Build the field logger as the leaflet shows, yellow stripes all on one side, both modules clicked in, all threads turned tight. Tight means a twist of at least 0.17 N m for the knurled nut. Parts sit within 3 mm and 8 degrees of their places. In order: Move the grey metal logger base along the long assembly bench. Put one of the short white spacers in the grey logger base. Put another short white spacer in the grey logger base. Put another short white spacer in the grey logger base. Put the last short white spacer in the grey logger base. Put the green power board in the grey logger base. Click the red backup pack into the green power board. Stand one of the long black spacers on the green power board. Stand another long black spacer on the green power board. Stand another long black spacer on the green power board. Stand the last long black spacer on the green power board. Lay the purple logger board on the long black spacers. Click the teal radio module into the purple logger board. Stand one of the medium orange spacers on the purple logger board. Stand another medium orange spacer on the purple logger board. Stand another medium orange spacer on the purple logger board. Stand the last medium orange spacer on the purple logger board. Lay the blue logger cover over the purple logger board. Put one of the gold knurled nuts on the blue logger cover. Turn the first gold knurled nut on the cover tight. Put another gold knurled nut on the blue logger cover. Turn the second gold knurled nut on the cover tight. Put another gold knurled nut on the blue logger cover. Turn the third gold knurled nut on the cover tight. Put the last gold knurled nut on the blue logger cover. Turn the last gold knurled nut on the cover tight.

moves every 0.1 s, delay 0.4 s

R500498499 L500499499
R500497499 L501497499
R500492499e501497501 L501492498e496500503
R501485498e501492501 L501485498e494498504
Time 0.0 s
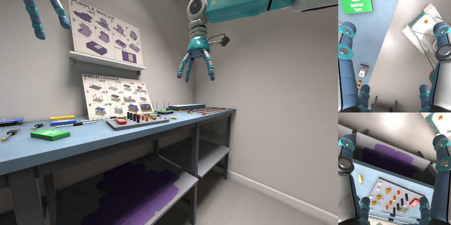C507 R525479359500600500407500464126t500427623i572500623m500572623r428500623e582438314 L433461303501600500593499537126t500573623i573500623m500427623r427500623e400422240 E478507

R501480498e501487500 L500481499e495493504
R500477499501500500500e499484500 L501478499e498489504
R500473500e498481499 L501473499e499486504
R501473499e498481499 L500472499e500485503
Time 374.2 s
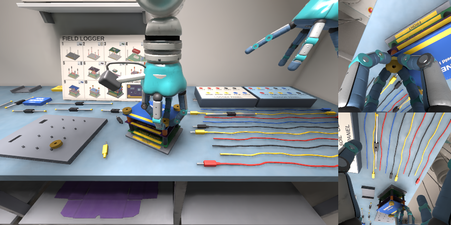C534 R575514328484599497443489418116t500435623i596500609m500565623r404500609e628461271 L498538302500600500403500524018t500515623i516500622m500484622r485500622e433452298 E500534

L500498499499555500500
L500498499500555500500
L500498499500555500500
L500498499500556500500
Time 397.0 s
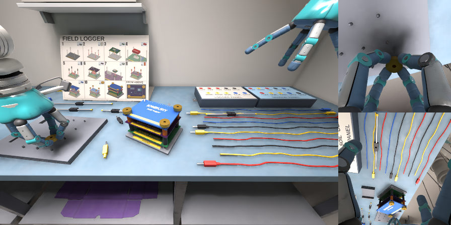C534 R575514328484599497443489418116t500435623i596500609m500565623r404500609e628461271 L425549302500600500591500541018t500516622i517500622m500484622r485500622e371459272 E500534

L526487515500458500500r516500491
L530494516500454500500
L532498517500453501500r515500492
L533499518501452501500e531501525
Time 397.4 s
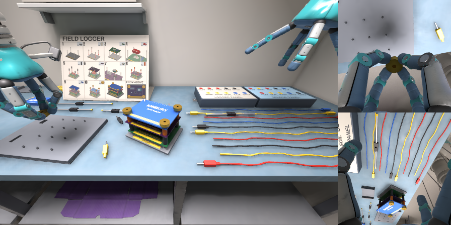C534 R575514328484599497443489418116t500435623i596500609m500565623r404500609e628461271 L430532305500600500582500557018t500516622i516500622m500484622r485500622e372450270 E500534

L533499519501452500500e531499522
L533499518501452500500
L533499518501453500500
L533499518501453500500
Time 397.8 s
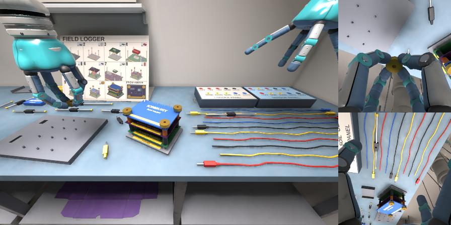C534 R575515328484599497443489418116t500435623i596500609m500565623r404500609e628461271 L443530312499600499526501597018t500515622i516500622m500484622r485500622e382450280 E500534

L533498518501452500500
L533498518501452500500e536499513
L533499518501452500500
L533499518501453500500
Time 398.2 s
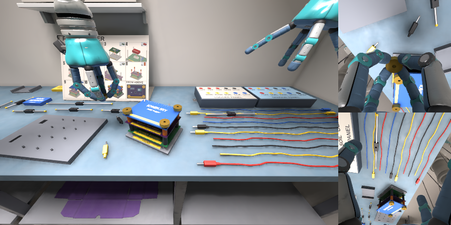C534 R575514328484599498443489418116t500435623i596500609m500565623r404500609e628461271 L458530320500600500456500590018t500515622i516500622m500484622r485500622e396450289 E500534

L531499517501456499500
L523502512501467499500
L514506507501479500500
L506504502500490500500
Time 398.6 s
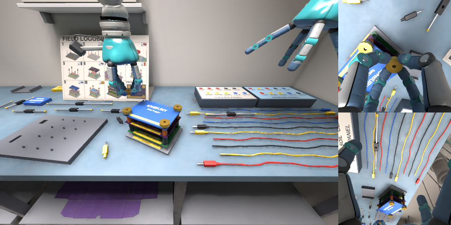C534 R575514328484599498443489418116t500435623i596500609m500565623r404500609e628461271 L473530329499600500407500537018t500515622i516500622m500484622r485500622e412451295 E500534

L501501500
hold
hold
hold
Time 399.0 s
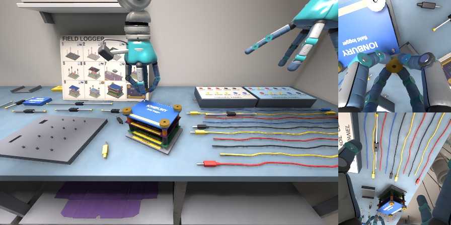C534 R575514328484599497443489418116t500435623i596500609m500565623r404500609e628461271 L482532334500600500400500494018t500515622i516500622m500484622r485500622e424453298 E500534

hold
Lm499518490
L499498499m499518490
Lm499518490
Lm499518490
Lm499518490
Lm499518490r515501493
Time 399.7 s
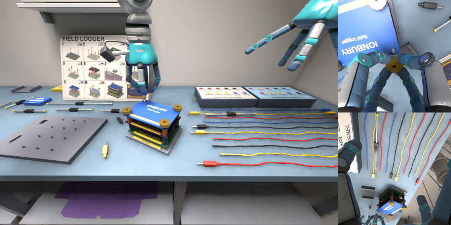C534 R575514328484599497443489418116t500435623i596500609m500565623r404500609e628461271 L482532334500600500400500494018t500515622i516500622m500484622r485500622e425454298 E500534

L499501497m498518490
L498505494m498518490
L497507493m498518489
L497507495m498518490
L499507497m498518490
L500507498m498518490r515501492
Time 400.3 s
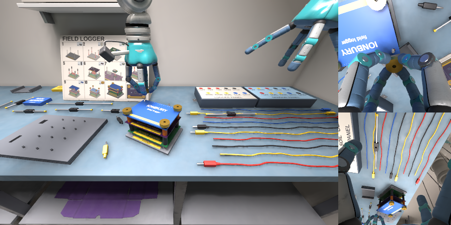C534 R575514328484599497443489418116t500435623i596500609m500565623r404500609e628461271 L482533334500600500400500494018t500515622i516500622m500484622r485500622e424454298 E500534

L500505499m498518490r515501492
Lm498518490r515501492
Lm498518490r515501492
Li484501492m498518490r515501492
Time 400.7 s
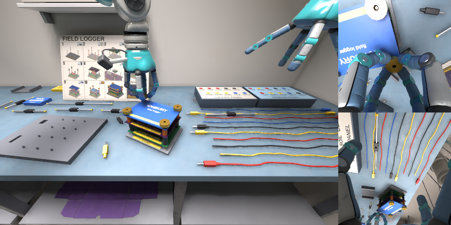C534 R575514328484599497443489418116t500435623i596500609m500565623r404500609e628461271 L480537332500600500400500494018t500516622i516500622m500484622r485500622e423455298 E500534

L500500498i484501492m498518490r515501492
L500500498500513500500i484501492m498518490r515501492
L500500498500536500500i484501492m498518490r515501492
L500500498500553500500i484501492m498518490r515501492
L500500498499558501500i484501492m498518490r515501492
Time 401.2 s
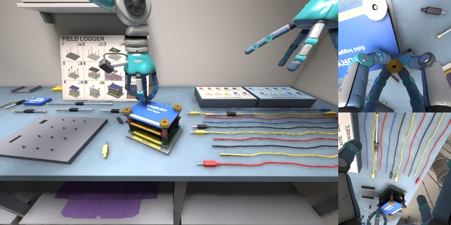C534 R575514328484599497443489418116t500435623i596500609m500565623r404500609e628461271 L481538332500600500400500494018t500515622i516500622m500484622r485500622e423456298 E500534

L500500498499559501500i484501492m498518490r515501492
L500500498499559500500i484501492m498518490r515501492
L499500498500558500500i484501492m498518490r515501492
L499500499500558500500i484501492m498518490r515501492
